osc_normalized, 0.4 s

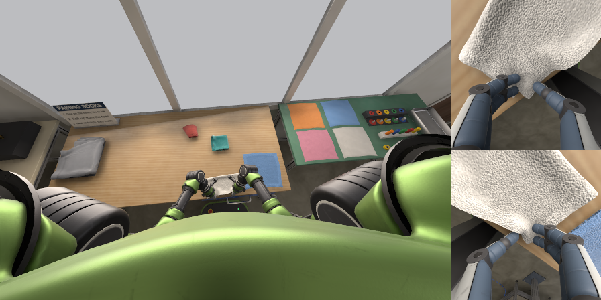R 246 -98 824, -2 0 -100, 72 -69 -1, 21, tips 0 -20 145, 12 18 146, -12 19 147. L 237 83 823, -2 0 -100, -73 -69 1, 21, tips 0 20 145, 12 -18 147, -12 -18 146. Base. Head -5 66. Camera 90 -5 1821, 41 -4 -91, -9 -100 0

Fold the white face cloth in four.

[0.014, -0.027, 0.003, 0.000, 0.000, 0.000, 0.65, 0.000, 0.000, 0.000, 0.000, 0.000, 0.000, 0.000, 0.000, 0.000, 0.011, 0.033, 0.003, 0.000, 0.000, 0.000, 0.64, 0.000, 0.000, 0.000, 0.000, -0.003, -0.006, 0.000, 0.000, 0.000, 0.000, 0.000, 0.000, 0.000, 0.000]
